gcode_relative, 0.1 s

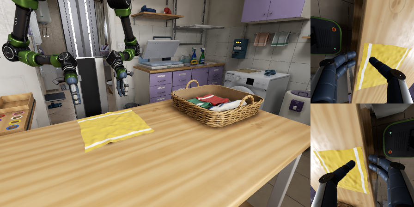R 312 -132 971, 31 2 -95, -95 10 -31, 31, tips 0 -25 146, 12 23 147, -12 23 147. L 312 127 971, 31 -2 -95, 95 6 31, 31, tips 0 25 146, 12 -23 147, -12 -23 147. Base. Camera 1187 -195 1263, -79 49 -36, 53 85 0

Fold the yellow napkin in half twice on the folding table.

T1 G91 G1 X-3.6 Y0.3 Z-3.2 A-0.3 B-1.8 C0.5 S75.3
T1 M100 (thumb) 0.0 -4.5 0.0
T1 M100 (index) 0.0 4.5 0.1
T1 M100 (middle) 0.0 4.4 0.1
T2 G91 G1 X-3.6 Y-0.1 Z-3.3 A0.0 B-1.6 C-0.4 S75.4
T2 M100 (thumb) 0.0 4.4 0.0
T2 M100 (index) 0.0 -4.4 0.1
T2 M100 (middle) 0.0 -4.3 0.1
